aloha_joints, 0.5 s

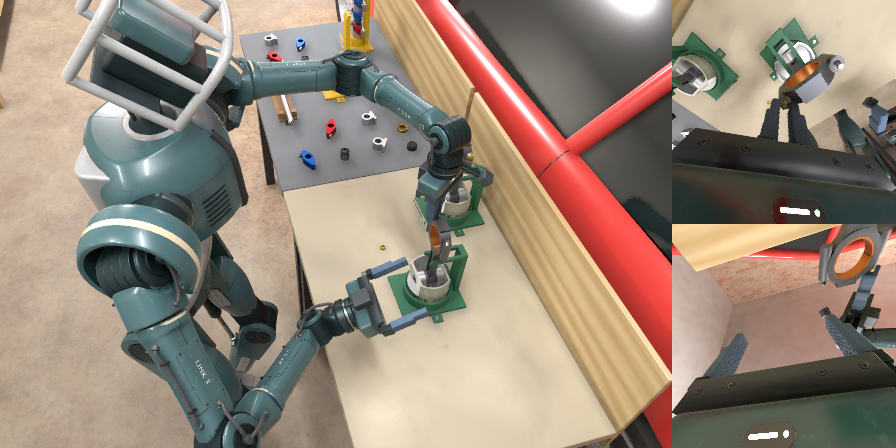R joints 33 37 -82 104 -85 -62 122, 487 -70 236, 88 30 37, -33 94 2, 110. L joints 83 25 -79 79 -97 97 20, 532 117 257, -1 -1 -100, -54 -84 2, 13. Torso joints 468. Base. Camera 392 -715 1170, -5 65 -76, 100 9 0
[1.450, 0.442, -1.376, 1.377, -1.691, 1.686, 0.345, 0.12, 0.579, 0.644, -1.424, 1.814, -1.491, -1.076, 2.131, 1.00, 0.468, 0.000, 0.000, 0.000]

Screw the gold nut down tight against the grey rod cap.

[1.471, 0.445, -1.408, 1.366, -1.672, 1.663, -0.726, 0.07, 0.579, 0.644, -1.424, 1.813, -1.491, -1.076, 2.131, 1.00, 0.468, 0.000, 0.000, 0.000]
